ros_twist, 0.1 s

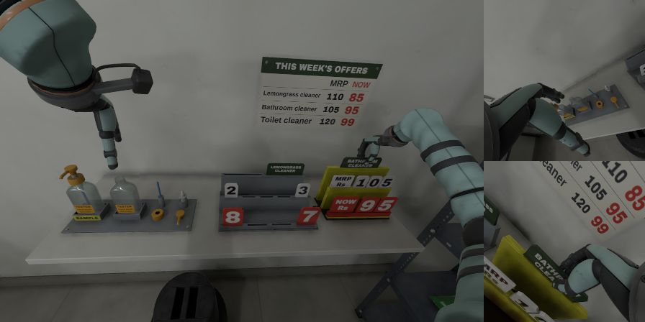R 433 -697 186, 3 0 -100, 92 -40 3, 13, tips 12 26 104, 18 52 106, 3 52 106. L 498 9 338, 0 0 -100, -100 0 0, 81, tips 13 10 103, 18 -89 104, 3 -90 105. Base. Camera 142 -46 506, 74 -42 -53, -46 -88 6

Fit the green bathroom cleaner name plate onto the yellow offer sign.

right_twist: {linear: {x: 0.005, y: -0.005, z: 0.059}, angular: {x: 0.00, y: 0.00, z: 0.00}}
right_gripper: {position: 0.017}
right_thumb: {thumb_x: 0.009, thumb_y: -0.054, thumb_z: 0.000}
right_index: {index_x: 0.000, index_y: 0.047, index_z: 0.007}
right_middle: {middle_x: 0.000, middle_y: 0.058, middle_z: 0.000}
left_twist: {linear: {x: 0.000, y: 0.000, z: 0.000}, angular: {x: 0.00, y: 0.00, z: 0.00}}
left_gripper: {position: 0.081}
left_thumb: {thumb_x: 0.000, thumb_y: 0.000, thumb_z: 0.000}
left_index: {index_x: 0.000, index_y: 0.000, index_z: 0.000}
left_middle: {middle_x: 0.000, middle_y: 0.000, middle_z: 0.000}
cmd_vel: {linear: {x: 0.000, y: 0.000}, angular: {z: 0.00}}
